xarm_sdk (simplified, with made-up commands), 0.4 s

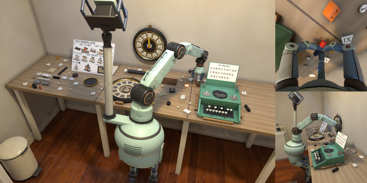R 513 -338 834, 1 -1 -100, 99 11 1, 13, tips 0 -18 132, 10 8 130, -11 8 130. Base. Camera -1066 -276 1858, 77 23 -60, 27 -96 -2
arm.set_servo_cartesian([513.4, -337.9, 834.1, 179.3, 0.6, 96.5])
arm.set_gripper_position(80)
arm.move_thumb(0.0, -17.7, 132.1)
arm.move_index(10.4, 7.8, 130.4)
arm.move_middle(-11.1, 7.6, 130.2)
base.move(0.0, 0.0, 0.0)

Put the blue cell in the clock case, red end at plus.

arm.set_servo_cartesian([467.4, -245.1, 856.6, 179.8, 0.4, 125.0])
arm.set_gripper_position(3)
arm.move_thumb(0.0, -13.2, 129.6)
arm.move_index(9.2, 4.9, 129.3)
arm.move_middle(-10.1, 4.7, 129.1)
base.move(-0.2, 0.0, 0.0)
